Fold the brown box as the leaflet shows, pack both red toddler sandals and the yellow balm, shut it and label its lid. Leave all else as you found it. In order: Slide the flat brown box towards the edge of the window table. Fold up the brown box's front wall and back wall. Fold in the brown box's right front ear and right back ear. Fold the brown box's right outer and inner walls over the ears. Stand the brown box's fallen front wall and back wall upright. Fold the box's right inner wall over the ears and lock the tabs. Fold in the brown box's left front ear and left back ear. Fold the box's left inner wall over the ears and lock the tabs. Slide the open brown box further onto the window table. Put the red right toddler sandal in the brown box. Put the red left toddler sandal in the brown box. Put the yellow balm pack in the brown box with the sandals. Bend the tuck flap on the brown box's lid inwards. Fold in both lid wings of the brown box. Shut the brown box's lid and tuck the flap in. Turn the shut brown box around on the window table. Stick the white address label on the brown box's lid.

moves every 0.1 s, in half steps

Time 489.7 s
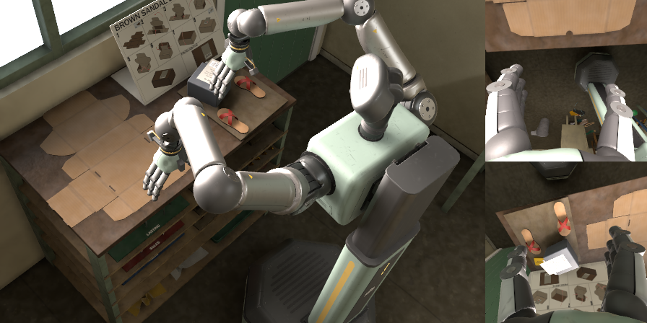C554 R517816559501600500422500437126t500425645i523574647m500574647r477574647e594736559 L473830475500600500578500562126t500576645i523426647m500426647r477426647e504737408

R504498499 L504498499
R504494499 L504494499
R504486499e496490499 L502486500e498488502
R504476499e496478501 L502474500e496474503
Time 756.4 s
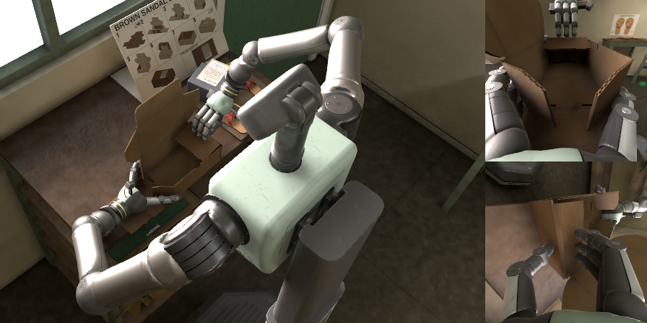C554 R494851534455572448452431446034t500471646i523522646m500522647r477522646e591757554 L461867496567506574574508433126t500587638i523415640m500420644r477423645e436816382

Rt500506499
Rt500506499 Lt500496502m500503501r500501500
Rt500505499 Lt500493504i500503501m500505502r500502501
Rt500505498 Lt500492504r500503501
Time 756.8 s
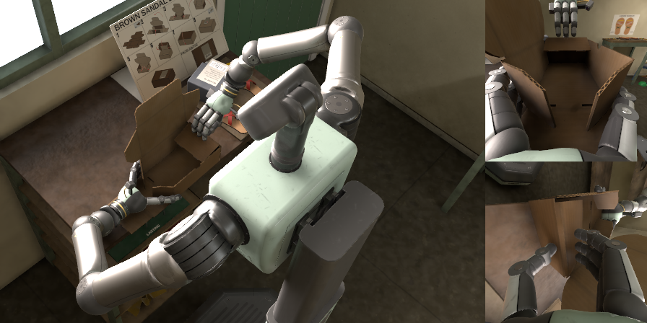C554 R494851534455572448452431446029t500475646i523522646m500522647r477522646e591757554 L461867496567506574574508433126t500586638i523415640m500421644r477423645e436816382

Lt500491505i500504502m500506503r500503502
Lt500491505
Lt500493503
Lt500495503m500504502
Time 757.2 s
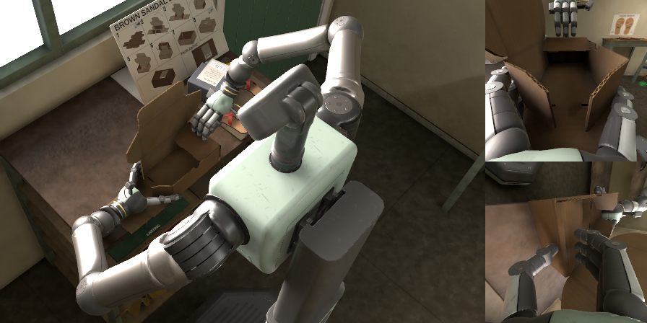C554 R494851534455572448452431446027t500478644i523522646m500522647r477522646e591757554 L461867496567506574574508433126t500584640i523418642m500422644r477424646e436816382

Rt500501500 Lt500497502i500501500m500503501r500501500
Lt500498501i500499500r500500499
R499500496504500496500t500499500m500499499 Lt500498501m500502501
R497502494515500487500t500502500i500499500m500498500r500499500 Lt500498501r500499500
R496502493522500480500t500504499i500498499m500497499r500498499 Lt500499501m500501501
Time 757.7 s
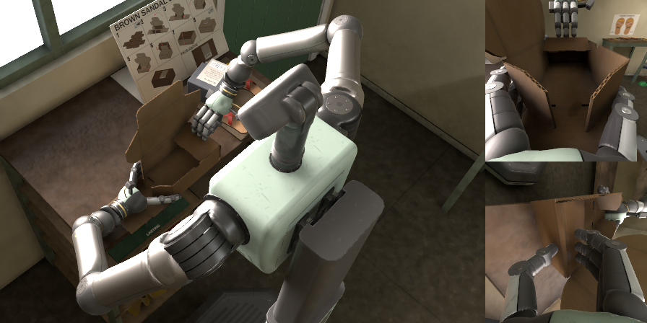C554 R494851533458577452449436443026t500477644i523521646m500521646r477522646e589756555 L461867496567506574574508433126t500585639i523416641m500421644r477424645e436816382

R495502491524500478500 Lr500499500
R495502491525500477500t500504499i500498499m500498499r500498499 Li500501500
R496502493525498477500i500498500r500498500 Lt500498501
R495504494525498477500
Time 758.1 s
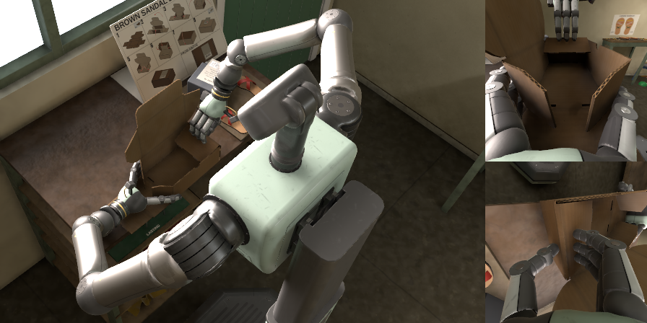C554 R494852533472590467440457432022t500480644i523519645m500519646r477520645e581752556 L461867496567506574574508433126t500586639i523416641m500420644r477423645e436816382

R495506494522500480500m500499500
R497506494522500483500e445482502
R497506494522500483500t500503499m500498500
R496508496519500482500 Lt500497502m500503501
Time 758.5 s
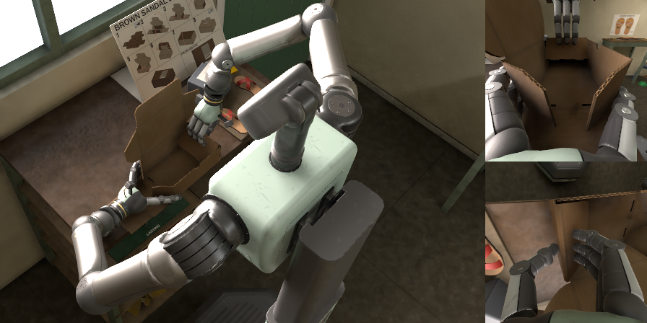C554 R494853532486597483436478427021t500480644i523519646m500519646r477519646e569749556 L461867496567506574574508433126t500587638i523416640m500420644r477423645e436816382

R496508496519500482500i500499500 Lt500496502
R496514496519500482500t500504499r500498500 Lm500504501
R497526494518500484500t500505499i500498500m500498500 Lm500503501
R500528497513500488500t500506499m500497500 Lt500495503i500502501m500504502r500501501
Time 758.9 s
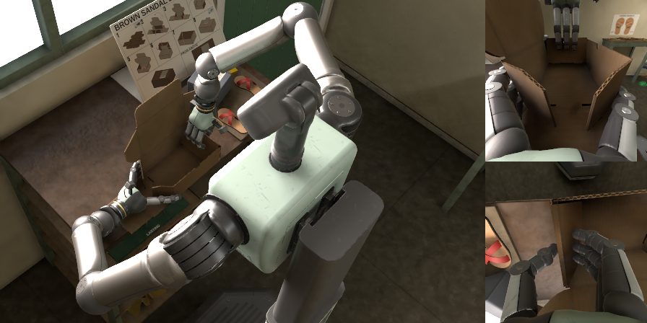C554 R493857532498600497434496425020t500480644i523518646m500518646r477519646e555749555 L461867496567506574574508433126t500586639i523416640m500421643r477423645e436816382

R500516500507500493500t500507498i500497499r500497499 Lt500493504i500504502m500505503r500503501
R503506500t500508498i500497499m500496499r500497499 Lt500491504m500506503
R504500502t500508497i500496499m500496499r500496499 Lt500492504
R504500502t500508498m500496499 Lt500495503i500502501m500504502r500501500
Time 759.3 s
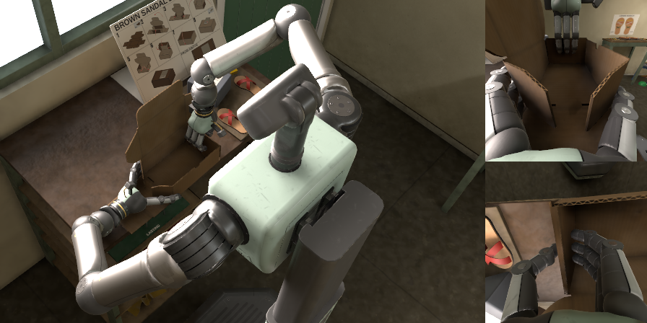C554 R494859532501600500434501425016t500483644i523516645m500516646r477517645e552749554 L461867496567506574574508433126t500584640i523417641m500421644r477425646e436816382

R503500503t500507498i500497500m500496499r500497500 Lt500497502i500501500m500503501r500499500
Ri500497500m500496499r500497500 Lt500498501i500499500m500502501
Rm500496499 Lt500498501r500499500
Rt500505498i500497499m500496499r500497499 Lt500499501
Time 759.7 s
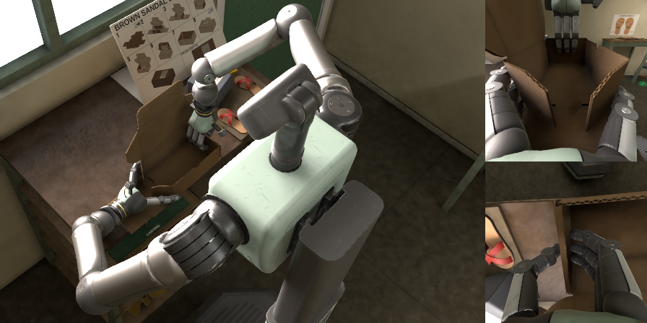C554 R494859533501600500434501425009t500486643i523513645m500513645r477514645e553749554 L461867496567506574574508433126t500585639i523417641m500421644r477424645e436816382

Rt500506498i500497499r500497499 Lm500502501r500499500
hold
Ri500498500r500498500 Lt500498501
Lm500502501
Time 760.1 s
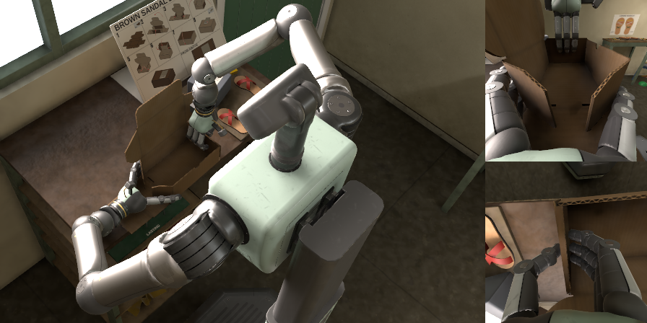C554 R494859533501600500434501425007t500487643i523512645m500512645r477512645e553749554 L461867496567506574574508433126t500586639i523416641m500421644r477423645e436816382

hold
Rt500505499
Rm500498500e507526502
Re515546502
